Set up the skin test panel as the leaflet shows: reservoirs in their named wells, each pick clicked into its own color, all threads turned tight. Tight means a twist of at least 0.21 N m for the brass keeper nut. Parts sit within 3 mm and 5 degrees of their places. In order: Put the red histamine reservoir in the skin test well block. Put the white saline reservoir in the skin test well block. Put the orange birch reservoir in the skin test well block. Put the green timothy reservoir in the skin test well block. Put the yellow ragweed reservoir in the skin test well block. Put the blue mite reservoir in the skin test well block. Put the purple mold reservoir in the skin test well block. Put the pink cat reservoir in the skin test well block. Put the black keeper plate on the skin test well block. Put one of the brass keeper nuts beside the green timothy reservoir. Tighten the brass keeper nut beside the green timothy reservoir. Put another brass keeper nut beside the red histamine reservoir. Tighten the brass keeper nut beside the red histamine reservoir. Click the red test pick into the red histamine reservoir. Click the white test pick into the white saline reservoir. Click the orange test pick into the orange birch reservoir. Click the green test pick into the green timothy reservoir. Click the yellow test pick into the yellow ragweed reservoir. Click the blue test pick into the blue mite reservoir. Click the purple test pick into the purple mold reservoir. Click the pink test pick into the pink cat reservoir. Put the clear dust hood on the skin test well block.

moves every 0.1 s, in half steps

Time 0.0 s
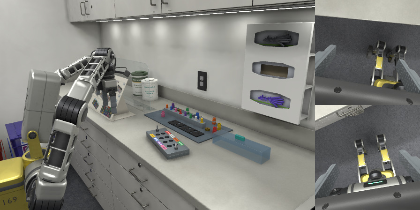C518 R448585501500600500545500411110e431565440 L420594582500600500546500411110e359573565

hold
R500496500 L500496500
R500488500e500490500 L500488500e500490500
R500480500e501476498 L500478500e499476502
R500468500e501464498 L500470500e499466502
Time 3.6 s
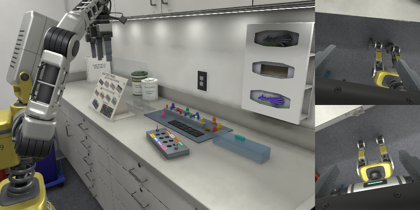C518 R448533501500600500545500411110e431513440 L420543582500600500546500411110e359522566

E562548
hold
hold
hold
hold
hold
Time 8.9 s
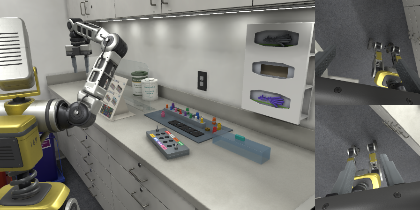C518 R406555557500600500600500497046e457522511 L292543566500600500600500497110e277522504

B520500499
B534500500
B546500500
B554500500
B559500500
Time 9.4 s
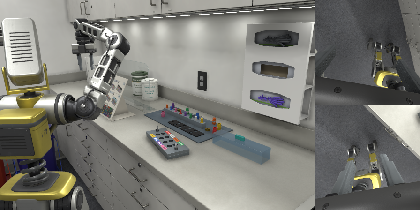C518 R407555580500600500600500497046e457522530 L293543588500600500600500497110e277522523

L500500500 B561500500
B559500500
B554500500
B545500501
B534500501
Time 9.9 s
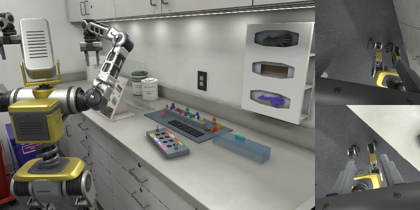C518 R408556610500600500600500497046e458522561 L293543618500600500600500497110e278522554

B521500500
hold
B500500497
B498500492
B500500487
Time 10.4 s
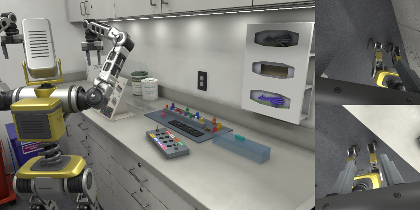C518 R409555611500600500600500496046e459522565 L295543622500600500600500496110e279522560

B501500482
B501500478
B500500473
B500500468
L502500501 B500500463
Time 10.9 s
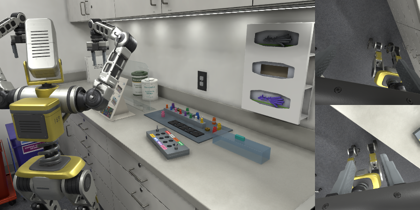C518 R418555607500600500599500486046e462522557 L306543629500600500599500486110e283522568

R502500501 B500500458
B500500454
B500500450
B500500446
B500500442
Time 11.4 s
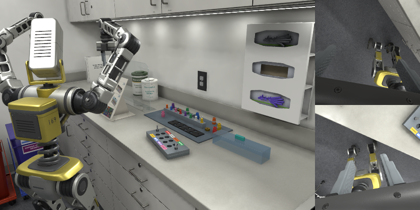C518 R434555597500600500594500467046e467522540 L327543640500600500595500467110e293522584

L502500500 B500500438
B500500435
B500500432
B500500429
B500500426
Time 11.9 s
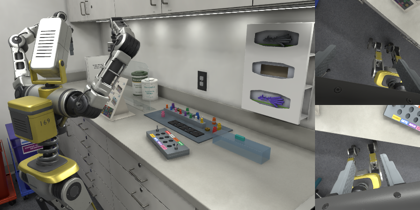C518 R451555579500600500583500444046e469522515 L360543647500600500583500444110e311522601

B500500424
R502500498 B500500422
B500500420
B500500418
B500500416
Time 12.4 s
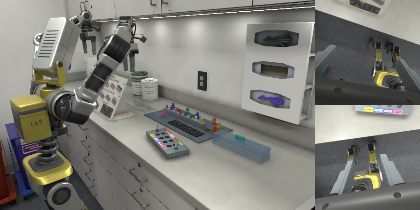C518 R465555551500600500562500422046e463523486 L398543645500600500562500422110e338522616

B500500415
B500500415
L500500500 B500500415
B500500415
B500500415
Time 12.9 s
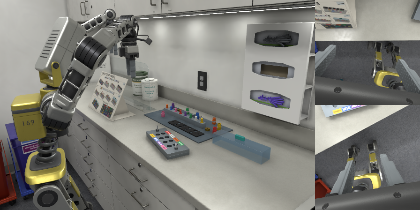C518 R470555520500600500533500406046e447523458 L437543629500600500534500406110e370522621

B500500415
B500500415
B500500416
B500500418
L500500500 B500500420
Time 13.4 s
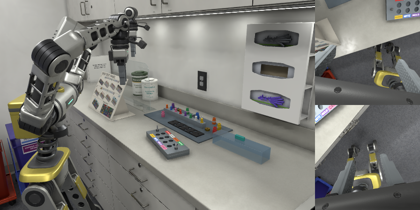C518 R464555489500600500502500400046e423523438 L468543603500600500502500400110e402522617

B500500422
B500500424
B500500427
B500500430
B500500432
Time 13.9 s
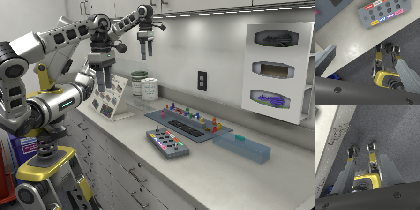C518 R452555464500600500474500403046e397523427 L487543573500600500474500403110e428522604

B500500435
B500500439
B500500443
R502500502 B500500446
L500500502 B500500450
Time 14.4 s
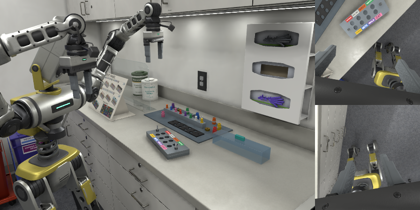C518 R439555449500600500455500411046e375522423 L495543548500600500455500411110e446522589

B500500455
B500500459
B500500464
B500500468
B500500473
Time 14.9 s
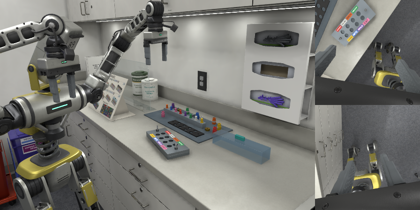C518 R426555439500600500441500419046e360522424 L498543528500600500441500419110e455522577

B500500478
L500500502 B500500483
R500500502 B500500488
B500500493
hold
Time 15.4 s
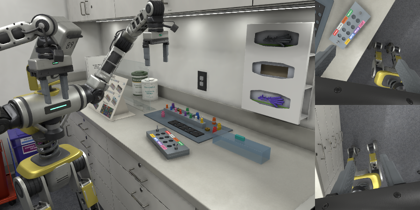C518 R422555437500600500437500422046e354522425 L498543522500600500437500422110e458522572

hold
hold
E512504
E538512
E569522
E590528
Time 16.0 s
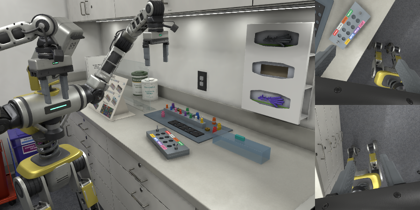C518 R422555437500600500437500422046e355522425 L498543522500600500437500422110e458522572

E591528
E570522
hold
hold
hold
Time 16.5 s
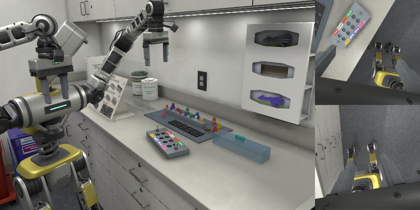C518 R422555437500600500437500422046e355522425 L498543522500600500437500422110e458522572

hold
hold
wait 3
L501498506500498500500
L505498515500494498500
L506496526501490496500
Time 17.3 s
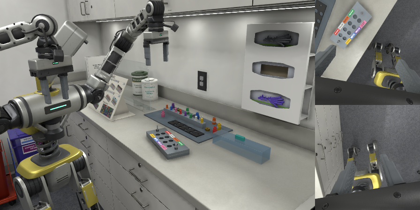C518 R422555437500600500437500422046e355522425 L499543524501600500439500421110e458522573

L508494537501486494500
L509494549499480494500e483498531
L511494560499476494500e477498536
L511496568499474494500e479502540
L509498576501472494500e477506546
